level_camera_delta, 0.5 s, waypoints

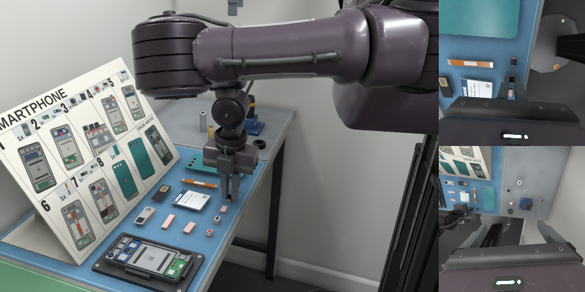R 40 169 1015, 0 100 0, 17 0 99, 110. L 21 524 730, 0 100 0, 94 0 -34, 11. Base. Camera 548, 0 48 88, 100 1 0

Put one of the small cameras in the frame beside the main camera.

R500500499 L494487494499501499497 B500500500
